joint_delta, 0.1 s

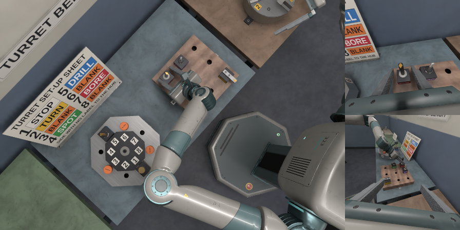R joints 9 55 34 125 -75 93 -20, 464 -386 286, 47 67 -57, 82 -57 0, 128. L joints 91 15 -108 108 -142 72 97, 692 -38 108, 70 -14 -70, -20 -98 0, 61. Torso joints 728. Camera 555 159 1221, 3 -6 -100, -86 -51 1

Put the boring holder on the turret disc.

L476498493489478493505500
